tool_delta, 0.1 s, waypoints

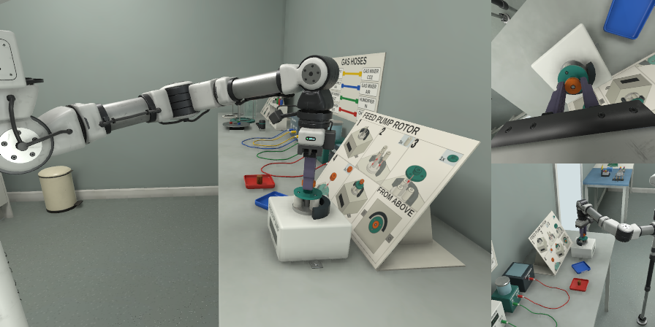R 139 229 579, -1 100 0, 29 0 96, 29. Camera 382, 0 31 95, 100 -1 0

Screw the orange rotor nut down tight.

R499500499500500502510
